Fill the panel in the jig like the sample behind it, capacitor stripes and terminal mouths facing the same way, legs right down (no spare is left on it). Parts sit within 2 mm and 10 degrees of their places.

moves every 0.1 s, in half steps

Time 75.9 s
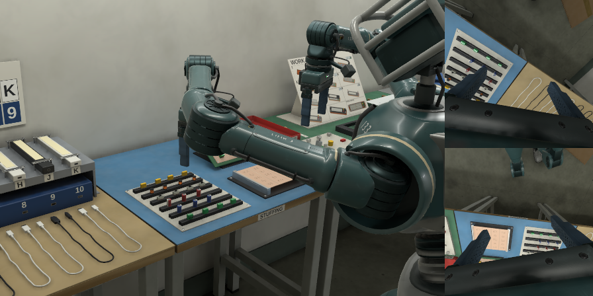C522 R565614582500600500452500412110e616575635 L492632553501600501452501412110e501585479

hold
R505500509 L509502495
R513500525 L522504490
R526500544 L542508481
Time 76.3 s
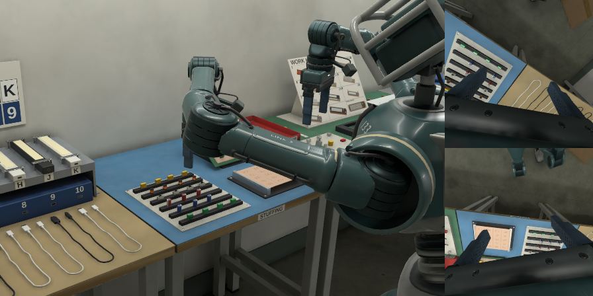C522 R567614586500600500452500412110e619576636 L495632551501600501452501412110e500585477

R537500564 L560512473
R541500575 L571514467
R543500576 L573514466
R543500576e573532504 L573516466500500500500
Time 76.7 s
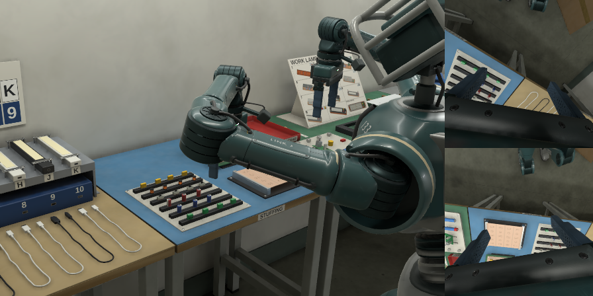C522 R577614602500600500452500412110e634585639 L511635544500600501452501412110e499586471

R541500577 L573516466
R539500569 L566512471498502501500
R532500557 L554510477e502490493
R522500539 L537508483
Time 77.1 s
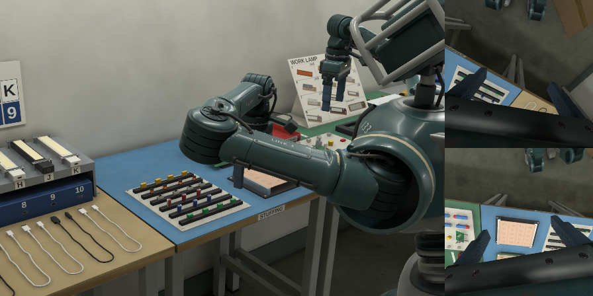C522 R584614616500600500452500412110e647592639 L525638538499600500451500413110e500585468

R512500523 L523506488
R505500513 L513502495
R502500506 L504500499
L500500500
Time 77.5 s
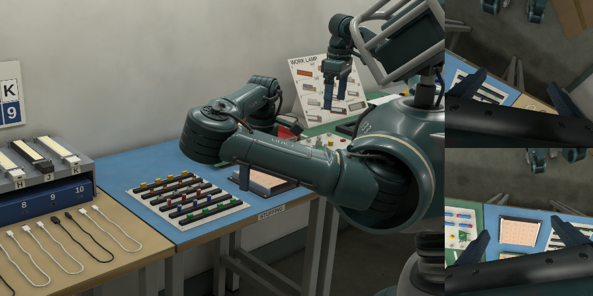C522 R586614618500600500452500412110e649593639 L527639537500600500451500413110e500585467

hold
hold
B502498497
B508493489
B515486479
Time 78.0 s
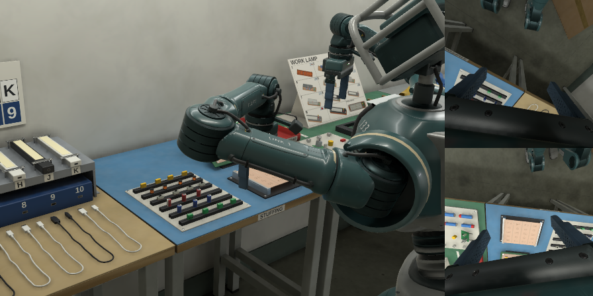C522 R587614621500600500450501413110e650593640 L527638541500600500449500414110e498585471

B522479470
B528474462
B533469455
B535467451
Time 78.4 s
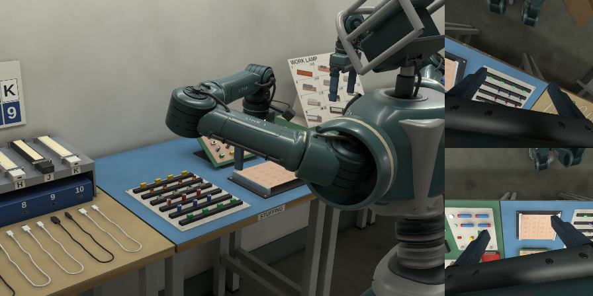C522 R596614641500600500440500420110e660593650 L526639569500600500439500421110e490585500

B536466450
B535466450
B533468453
B529471459
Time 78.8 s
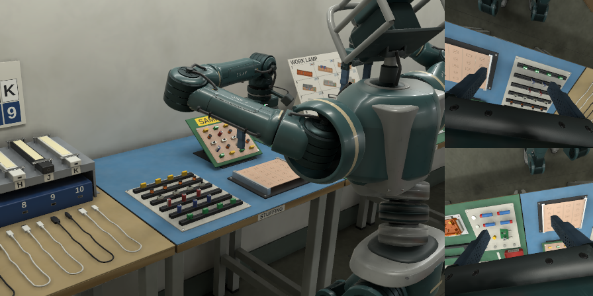C522 R611614663500600500428500430110e676593662 L531639602500600500428500431110e485585540

B524476466
B519483473
B512490483
hold
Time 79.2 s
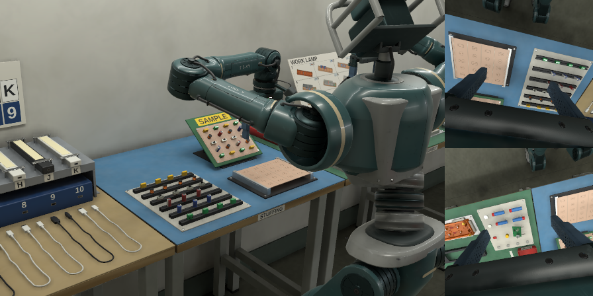C522 R619614673500600500424500436110e685593668 L535639618500600500423500436110e484585562

hold
hold
hold
hold
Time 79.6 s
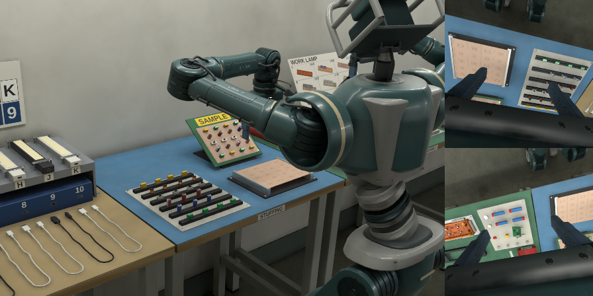C522 R619614672500600500424500435110e685593668 L535639617500600500423500436110e484585562

hold
hold
L498506520505500502500
L495514542509500508500
L493524566515500514500
